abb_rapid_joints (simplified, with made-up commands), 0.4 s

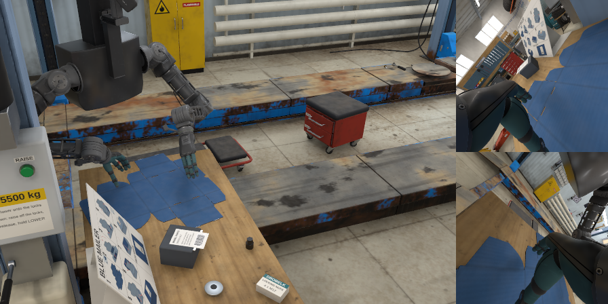R joints 22 67 -40 124 102 -72 -102, 348 -193 881, 26 25 -93, -70 71 0, 96, tips 15 -12 123, 21 106 124, 4 106 125, -13 107 122. L joints 37 22 -49 108 23 -74 10, 547 13 912, 24 9 -97, -73 67 -11, 96, tips 15 12 123, 21 -106 124, 4 -106 125, -13 -107 122. Torso joints 336. Base. Camera 1708 -960 1879, -60 62 -51, 71 70 1
T_ROB_R: MoveAbsJ [22.3,67.1,-39.6,123.9,102.3,-72.1,-102.0], v10, fine, tool0;
T_ROB_R: g_MoveTo 96.0;
T_ROB_R: Set_thumb [15.0,-12.1,123.1];
T_ROB_R: Set_index [21.1,105.7,124.2];
T_ROB_R: Set_middle [4.0,106.4,125.3];
T_ROB_R: Set_ring [-12.5,106.7,121.6];
T_ROB_L: MoveAbsJ [36.7,21.7,-48.8,108.5,22.6,-73.6,10.3], v10, fine, tool0;
T_ROB_L: g_MoveTo 96.0;
T_ROB_L: Set_thumb [15.0,12.0,123.1];
T_ROB_L: Set_index [21.1,-105.7,124.2];
T_ROB_L: Set_middle [4.0,-106.2,125.3];
T_ROB_L: Set_ring [-12.6,-106.9,121.5];
Set_torso [335.9];
Set_base [0.0,0.0,0.0];

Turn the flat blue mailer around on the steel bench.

T_ROB_R: MoveAbsJ [22.3,67.1,-39.5,123.9,102.4,-72.1,-102.0], v10, fine, tool0;
T_ROB_R: Set_thumb [14.9,-12.0,123.1];
T_ROB_R: Set_index [21.1,105.6,124.3];
T_ROB_R: Set_middle [3.9,106.3,125.3];
T_ROB_R: Set_ring [-12.6,106.7,121.6];
T_ROB_L: MoveAbsJ [42.0,9.6,-56.2,94.0,20.2,-67.9,4.3], v300, fine, tool0;
Set_base [-0.1,0.0,0.0];
